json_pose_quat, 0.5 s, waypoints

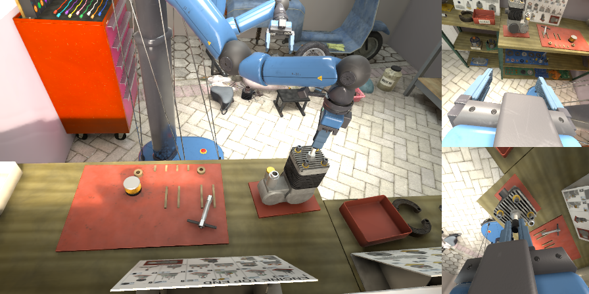R 677 -324 286, 0 0 -100, 8 -100 0, 16. L 408 189 278, 33 -77 -54, -92 -39 0, 94. Base. Camera 612 -946 803, -24 65 -72, 90 43 8
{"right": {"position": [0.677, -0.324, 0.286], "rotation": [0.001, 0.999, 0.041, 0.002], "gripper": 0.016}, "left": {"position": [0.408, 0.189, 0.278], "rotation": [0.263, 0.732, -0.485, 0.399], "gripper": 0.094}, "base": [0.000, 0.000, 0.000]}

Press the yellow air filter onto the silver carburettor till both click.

{"right": {"position": [0.677, -0.324, 0.287], "rotation": [0.000, 0.999, 0.041, 0.001], "gripper": 0.029}, "left": {"position": [0.407, 0.190, 0.278]}}
